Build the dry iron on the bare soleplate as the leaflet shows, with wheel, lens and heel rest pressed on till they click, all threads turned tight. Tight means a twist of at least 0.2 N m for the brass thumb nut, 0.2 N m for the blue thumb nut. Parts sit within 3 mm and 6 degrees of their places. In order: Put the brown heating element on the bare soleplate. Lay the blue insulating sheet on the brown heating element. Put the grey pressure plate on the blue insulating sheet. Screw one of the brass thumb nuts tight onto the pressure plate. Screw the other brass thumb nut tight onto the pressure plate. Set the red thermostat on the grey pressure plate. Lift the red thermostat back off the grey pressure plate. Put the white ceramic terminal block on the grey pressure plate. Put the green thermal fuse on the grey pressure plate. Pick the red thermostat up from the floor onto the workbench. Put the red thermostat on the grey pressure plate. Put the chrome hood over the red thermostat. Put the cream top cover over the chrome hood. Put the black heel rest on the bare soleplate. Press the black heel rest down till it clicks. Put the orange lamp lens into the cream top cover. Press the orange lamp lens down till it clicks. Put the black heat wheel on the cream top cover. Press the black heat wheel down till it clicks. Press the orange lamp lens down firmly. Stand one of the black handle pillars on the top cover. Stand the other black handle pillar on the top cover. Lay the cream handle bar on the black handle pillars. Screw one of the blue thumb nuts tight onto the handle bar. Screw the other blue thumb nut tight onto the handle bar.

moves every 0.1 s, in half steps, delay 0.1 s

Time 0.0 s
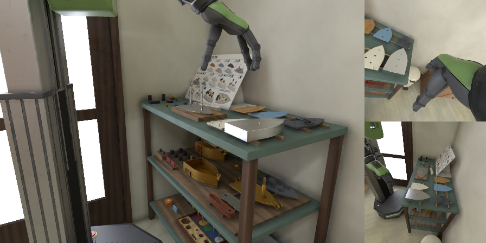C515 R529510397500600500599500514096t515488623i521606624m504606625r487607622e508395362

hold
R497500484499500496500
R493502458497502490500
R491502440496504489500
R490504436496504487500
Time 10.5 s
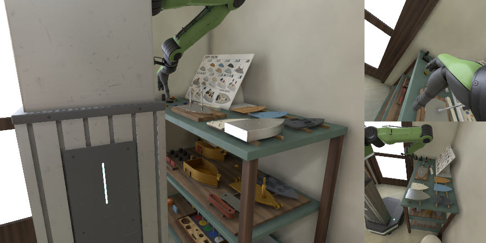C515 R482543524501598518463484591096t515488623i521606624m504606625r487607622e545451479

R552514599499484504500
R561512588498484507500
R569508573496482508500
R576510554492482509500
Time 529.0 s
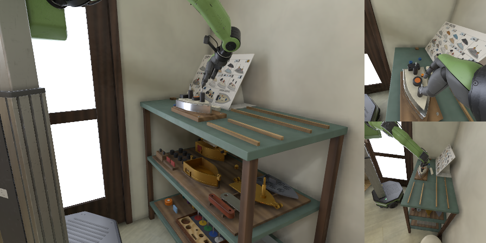C515 R524529505458590508506494600015t515526624i516569626m507544574r490540566e497446446

R500490500
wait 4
R498500501
R496500501
hold
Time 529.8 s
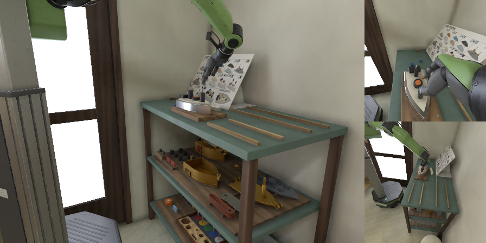C515 R524527505456590508505493600015t515526624i516569626m507544574r490540566e497445446

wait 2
R500498500t500498501i499501500
Rt500491502i500511502m499501512
Rt500478502i502523502m498509532
Rt500469499i506530499m497536547
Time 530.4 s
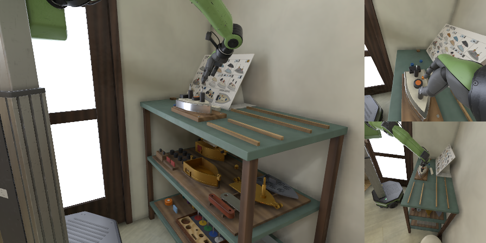C515 R524527505456589508505493600024t514520626i515576628m506543581r490540566e497445447

Rt501471497i506525496m500554537
Ri506515496m502550518
Rm502532503
Ri502503499
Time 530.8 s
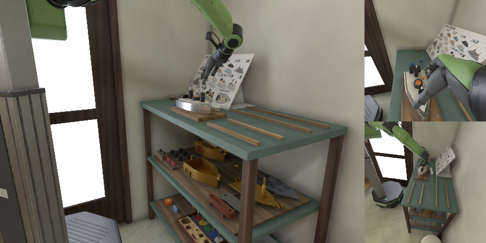C515 R524527505456590508505493600096t515489623i522603625m506598626r490540566e497445447

hold
hold
hold
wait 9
R506486467493506517500t499509502i500496501m500496500
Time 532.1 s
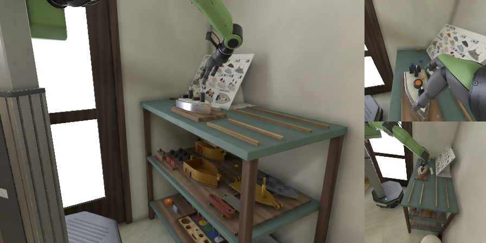C515 R524527505456590508505493600096t516488623i523604625m506607625r490540566e497445447

R514472431486514536500t499517502i500488501m500488500
R512470412484518541500
R506472412484520541500t500511500m500488500
R501474411481520540500t500509500i501494499m500488500
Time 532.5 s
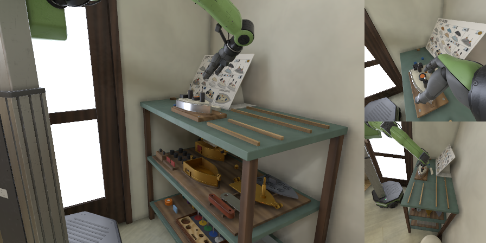C515 R526521489434575506517507598073t515504625i523592626m506594625r490540566e497448444

R498476413479520540500t500510499i501492499m500488500
R492478414479520538500t500511500i500491500m500488500
R489478413480520538500t500510500i500489500m500488500
R487478412479522538500t500499500i500496500m500497500
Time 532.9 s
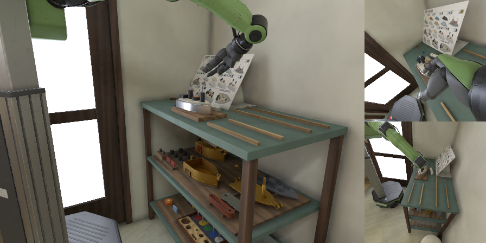C515 R524516472419557508526525593052t515515625i524583626m506581626r490540566e496451440

R483478413479522538500t501514498i499492499m500493498r500500499
R478480417480518536500t500501500i500496500m500496500r500499500
R475482422481516531500t500503500i500495500r500499500
R480486435483514526500t501517496i500490498m500491498r500500499
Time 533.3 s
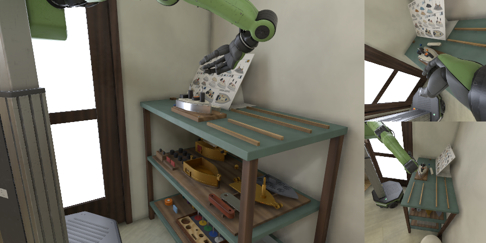C515 R520510452407533515531549582037t515521624i524574625m506573625r490540566e493456433

R482488451487510519500t500501500i500499500m500499500r500501500
R490494474495506510500t500496500i500501500m500502500
Rr500500501
hold
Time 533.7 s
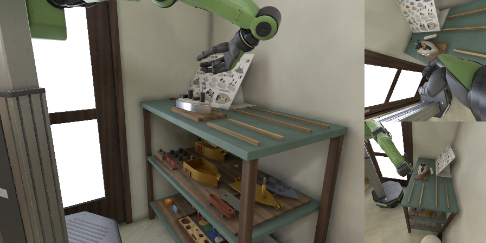C515 R517509445405526519531556577033t515524624i524572625m506572625r490541566e492458431

R499498503500498500500
B500500501
B500500505
B500500513
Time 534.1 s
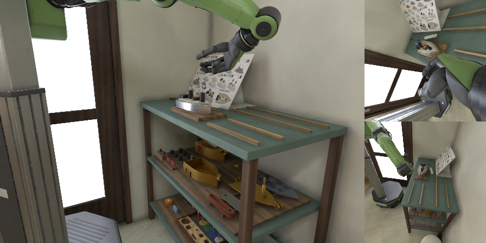C515 R517508446405526518530556578037t515521624i524573625m506573625r490540566e492458431

B500500523
B500500533
R499500504 B500500542
B500500550
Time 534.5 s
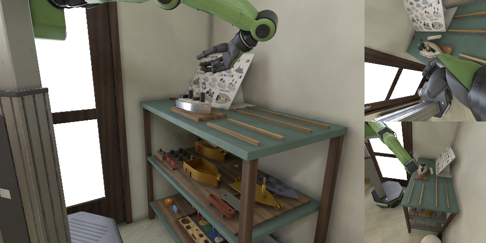C515 R518508460404526509523556580037t515521624i524573625m506573625r490540566e494458443

B500500557
B500500563
R499500503 B500500569
B500500574
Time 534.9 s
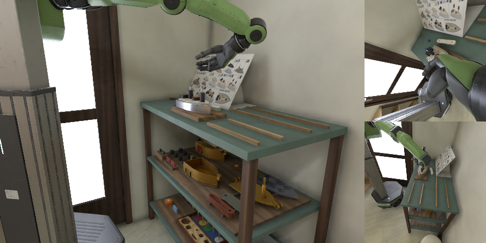C515 R516509488404526491508556583037t515521624i524573625m506573625r490540566e496458466

B500500578
B500500580
R498498501 B500500582
B500500583
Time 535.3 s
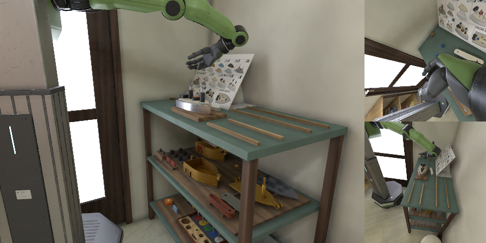C515 R506508522409526469488556582037t515521624i524573625m506573625r490540566e492457497

B500500582
B500500580
B500500577
B500500573
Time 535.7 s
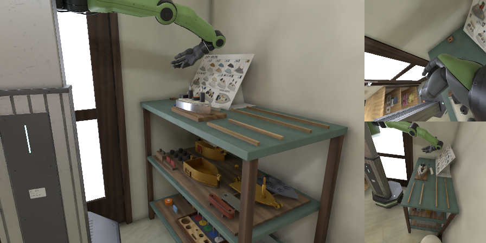C515 R488508554419526448468556577037t515521624i524573625m506573625r490540566e480457525

B500500568
B500500562
B500500556
R501500497 B500500548
